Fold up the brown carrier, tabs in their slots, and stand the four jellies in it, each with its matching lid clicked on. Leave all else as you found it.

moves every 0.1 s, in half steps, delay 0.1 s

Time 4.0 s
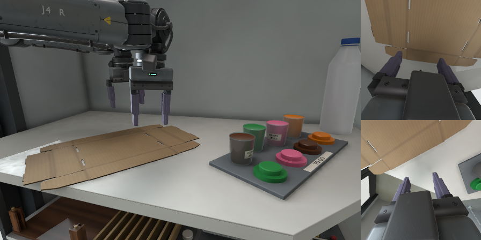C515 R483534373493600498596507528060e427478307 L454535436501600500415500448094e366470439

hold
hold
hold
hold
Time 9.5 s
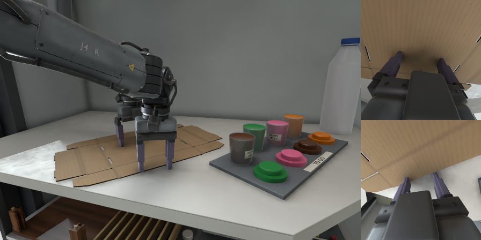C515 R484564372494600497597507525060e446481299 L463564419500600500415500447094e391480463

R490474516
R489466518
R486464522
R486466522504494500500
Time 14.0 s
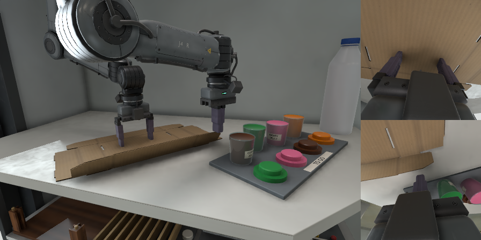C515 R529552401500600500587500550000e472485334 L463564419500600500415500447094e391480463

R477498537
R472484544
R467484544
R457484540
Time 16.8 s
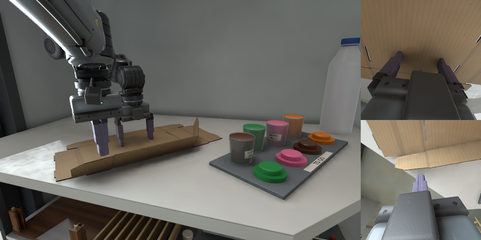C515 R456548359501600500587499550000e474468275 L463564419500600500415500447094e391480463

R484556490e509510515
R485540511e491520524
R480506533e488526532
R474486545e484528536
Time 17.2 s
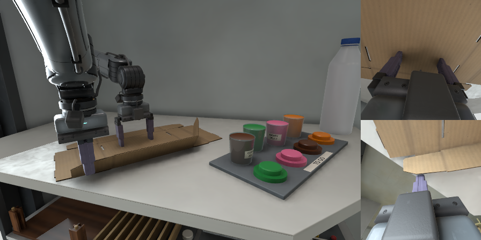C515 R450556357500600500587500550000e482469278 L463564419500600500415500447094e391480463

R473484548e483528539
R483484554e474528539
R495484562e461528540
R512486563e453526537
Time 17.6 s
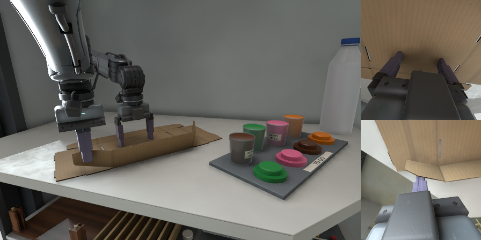C515 R445553368500600500587500550000e477475286 L463564419500600500415500447094e391480463

R528490560
R543498551
R553502539
R525484515
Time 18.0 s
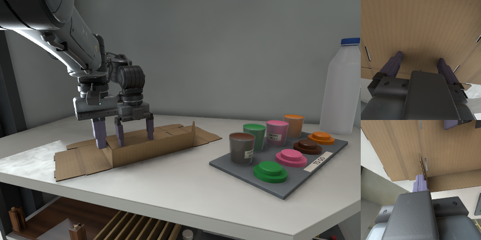C515 R451551381500600500587500550000e467480293 L463564419500600500415500447094e391480463

R482454489500500500540 L494518501
R488450492499500498540 L496506502
R526464519499500498540 L498490501500500500466
R556480545500500500540 L496474520502504499500
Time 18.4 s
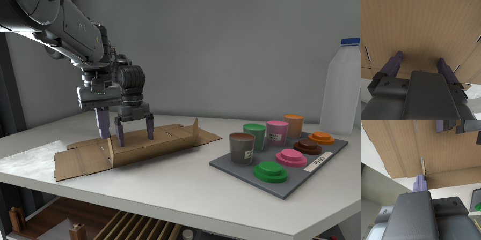C515 R452544382500600500587500550000e465480293 L463564419500600500415500447094e390480462

R566496557500500500540 L489464547503510497500
R563520565500500500540 L483472572503516497500
R550540570500500500540 L483486587501516497500
R527558558500500500540 L484496589501516497500
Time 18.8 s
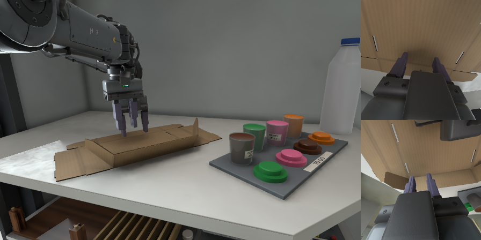C515 R465543394500600500587501550038e457483304 L460558429502600501412502453060e384477464

R508574541502500499540 L484500589503516497500e471476529
R498572521501500497528 L486508584503516497500e481474540
R499560507 L486518570501516497500
R501542502 L493526547501516497500
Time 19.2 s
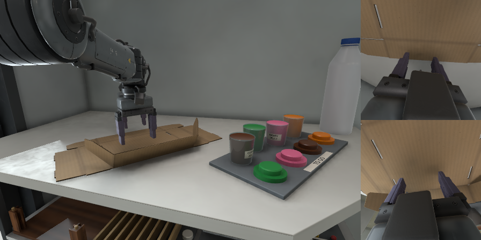C515 R468558403500600500587500550094e461486315 L457558448504600502407505464060e377472470

R499526498 L498534521500514496500
R499520494 L499526503501510497500
R499520489 L500510500
R499522489
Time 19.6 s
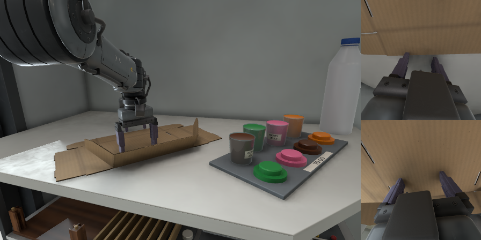C515 R468564404500600500587500550094e462486316 L456563454507600502404507474060e378468478

R499522487
hold
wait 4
L498500496
hold
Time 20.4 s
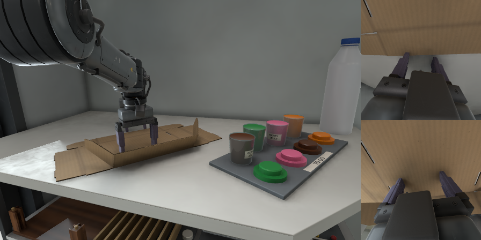C515 R468564404500600501587500550094e462486316 L456564455507600502404507474060e378468478

hold
R498522490 L502502490
L506504484500498500500
R497522493 L508502483
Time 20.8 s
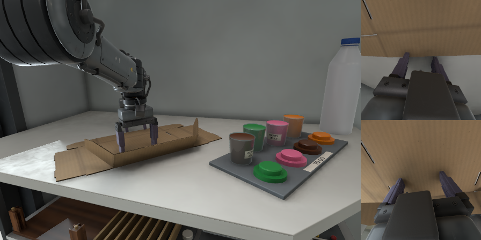C515 R468564404500600500587500550094e462486316 L456564453506600502404507474060e379469478

R495522494 L509500481
R494520496500500500500 L509494481
L509486481
L510476478
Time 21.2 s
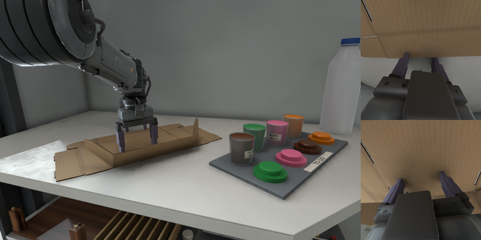C515 R468564404500600500587500550094e462486316 L457563453505600504403506475060e380470477

L511468475
L515464471
L513468472494494496500
R497522493 L498490496491482500500
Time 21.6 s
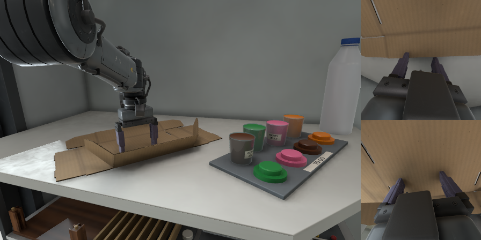C515 R468564404500600500587500550094e462486316 L458557451505600505403506475060e378470474

R498522490 L478516519490468502500
R499522489 L452538516494464507500
L444546493496468506500
L466532478497480503500
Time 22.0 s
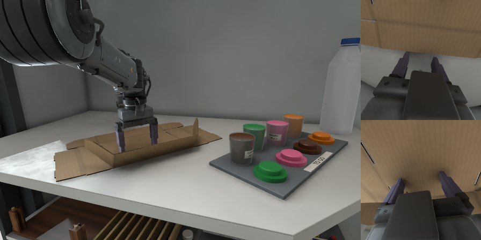C515 R468564404500600501587500550094e462486316 L451561453501600501411501455060e375471469

R498522490 L493508481
R497522493 L509494485
R495522494 L510490484
L513480481
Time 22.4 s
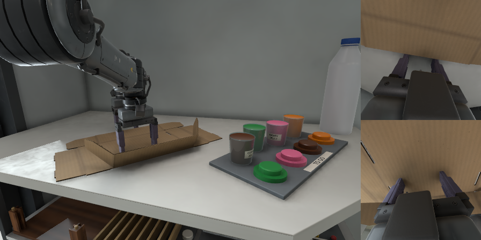C515 R468564404500600500587500550094e462486316 L448563450499600501414500449060e373470468

L515470475
L519466469
L521464464
L526466455
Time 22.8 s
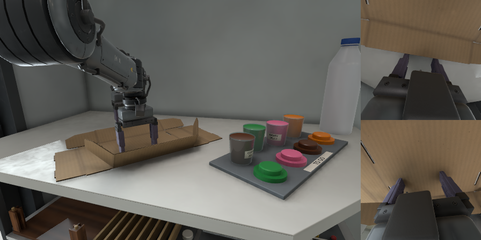C515 R468564404500600500587500550094e462486316 L450556448499600502414500450060e372471464

R497522493 L528474452
L530484446
L532496445
L530510446
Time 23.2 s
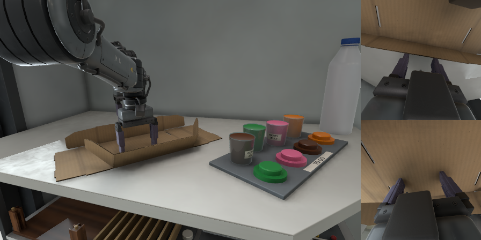C515 R468564404500600500587500550094e462486316 L456551438499600500414500450060e374475453

L526514455
R498522490 L506502493
L482484528
L469470532
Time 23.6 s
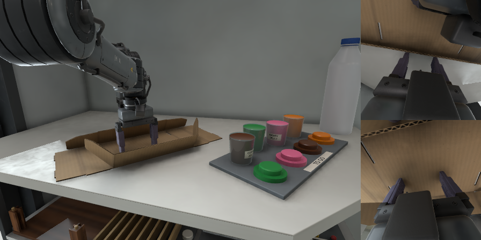C515 R468564404500600500587500550094e462486316 L458552434500600500414500449060e379477456

L464466521500500500460
L447480509500500500460
L428494498500500500460
L416502486500500500460e456432633
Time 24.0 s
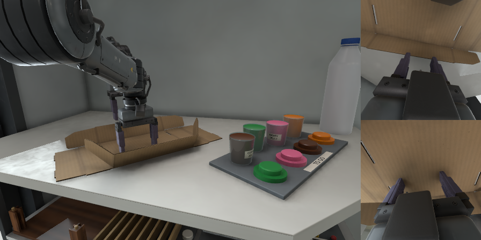C515 R468564404500600501587500550094e462486316 L448547437500600500414500449047e369473451

L412506472500500500460e485422653
L416506466e520434643
L422508465e532452607
L423510463e527472563
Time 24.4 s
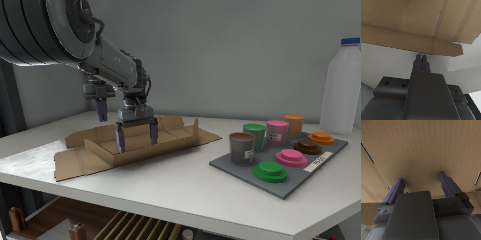C515 R468564404500600500587500550094e462486316 L430548431500600501414500450000e366458482

L421508462e520486533
L431506470e516498515
L447504476e511506504
L468504484e504508500
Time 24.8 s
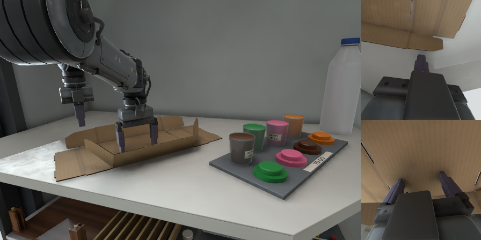C515 R468564404500600500587500550094e462486316 L415549424500600500414500450000e371454491

L488502492
L497500497
hold
hold
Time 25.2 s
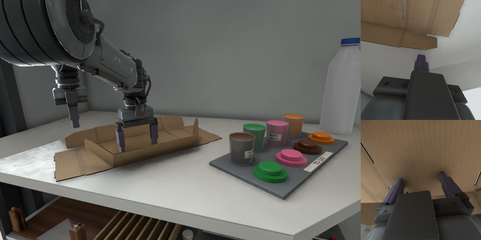C515 R468564404500600500587500550094e462486316 L412550423500600500414500449000e372455491

L500506500
L500530500
L500550496
L510530478
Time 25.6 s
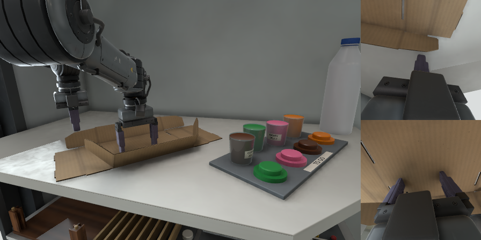C515 R468564404500600500587500550094e462486316 L412554423500600500414500449000e371456490

L520498462
L526484455
L531484453
L542482457
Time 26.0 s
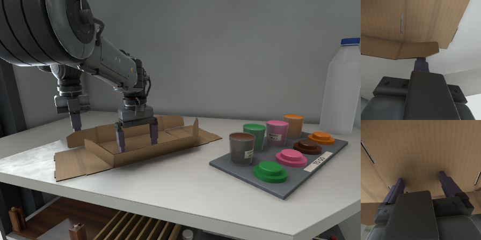C515 R468564404500600500587500550094e462486316 L417554415500600500414500449000e374462484

L553484467
L562488482
L567492498
L565498516
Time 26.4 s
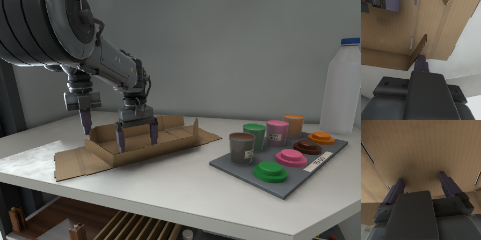C515 R468564404500600500587500550094e462486316 L429551410500600500414500449000e381470479

L551500525
L514478507
L480454485
L484456512
